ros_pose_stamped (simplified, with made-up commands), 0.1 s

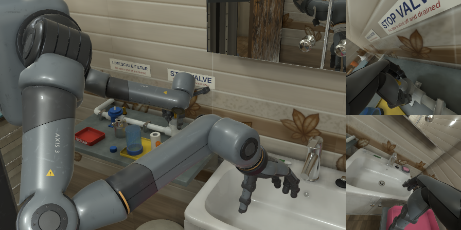R 389 -424 216, 0 1 -100, 100 0 0, 96, tips 17 -13 122, 29 106 123, 6 107 125, -18 107 121. L 567 184 71, 1 1 -100, -12 -99 -1, 38, tips 16 -19 123, 26 -75 124, 6 -73 124, -14 -42 56. Base. Camera -157 -917 819, 48 74 -48, 82 -56 -5
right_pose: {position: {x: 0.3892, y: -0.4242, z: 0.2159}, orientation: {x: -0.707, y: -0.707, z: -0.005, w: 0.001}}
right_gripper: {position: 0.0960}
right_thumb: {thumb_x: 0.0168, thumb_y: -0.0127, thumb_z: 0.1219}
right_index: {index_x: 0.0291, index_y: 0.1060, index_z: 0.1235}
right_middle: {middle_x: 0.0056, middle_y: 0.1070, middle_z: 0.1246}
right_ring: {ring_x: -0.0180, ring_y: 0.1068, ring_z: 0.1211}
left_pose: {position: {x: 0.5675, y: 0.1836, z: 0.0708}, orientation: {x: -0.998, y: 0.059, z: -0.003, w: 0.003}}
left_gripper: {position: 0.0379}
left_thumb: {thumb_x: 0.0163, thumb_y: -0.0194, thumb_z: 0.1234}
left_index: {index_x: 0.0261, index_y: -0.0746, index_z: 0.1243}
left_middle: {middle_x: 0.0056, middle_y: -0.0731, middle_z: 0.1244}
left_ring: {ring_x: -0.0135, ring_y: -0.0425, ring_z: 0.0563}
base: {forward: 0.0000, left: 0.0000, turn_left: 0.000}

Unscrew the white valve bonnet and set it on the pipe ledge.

right_pose: {position: {x: 0.3897, y: -0.4244, z: 0.2157}, orientation: {x: -0.707, y: -0.707, z: -0.005, w: 0.001}}
left_pose: {position: {x: 0.5685, y: 0.1847, z: 0.0707}, orientation: {x: -0.996, y: 0.090, z: -0.001, w: 0.006}}
left_gripper: {position: 0.0248}
left_thumb: {thumb_x: 0.0158, thumb_y: -0.0209, thumb_z: 0.1234}
left_index: {index_x: 0.0261, index_y: -0.0741, index_z: 0.1243}
left_middle: {middle_x: 0.0056, middle_y: -0.0727, middle_z: 0.1244}
left_ring: {ring_x: -0.0134, ring_y: -0.0419, ring_z: 0.0567}
base: {forward: -0.0001, left: 0.0000, turn_left: 0.000}
